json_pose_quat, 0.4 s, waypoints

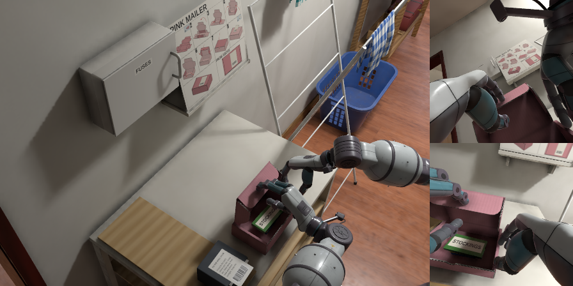R 596 -94 864, 2 37 -93, 99 -15 -3, 30, tips 22 33 153, 29 84 154, 6 84 154. L 623 28 944, 86 -6 -50, -50 0 -87, 39, tips 21 -30 153, 30 -86 155, 5 -93 155. Base. Camera 249 826 2094, 41 -55 -73, -80 -60 0
{"right": {"position": [0.596, -0.094, 0.864], "rotation": [0.133, -0.746, -0.640, -0.130], "gripper": 0.030, "thumb": [0.022, 0.033, 0.153], "index": [0.029, 0.084, 0.154], "middle": [0.006, 0.084, 0.154]}, "left": {"position": [0.623, 0.028, 0.944], "rotation": [0.335, -0.602, 0.623, -0.371], "gripper": 0.039, "thumb": [0.021, -0.030, 0.153], "index": [0.030, -0.086, 0.155], "middle": [0.005, -0.093, 0.155]}, "base": [0.000, 0.000, 0.000]}

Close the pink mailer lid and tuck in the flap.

{"right": {"position": [0.594, -0.093, 0.852], "rotation": [0.128, -0.745, -0.643, -0.124], "gripper": 0.042, "thumb": [0.015, 0.021, 0.154], "index": [0.030, 0.083, 0.155], "middle": [0.006, 0.083, 0.155]}, "left": {"position": [0.634, 0.028, 0.932], "rotation": [0.339, -0.599, 0.619, -0.378], "gripper": 0.035, "index": [0.030, -0.085, 0.155], "middle": [0.005, -0.086, 0.153]}}
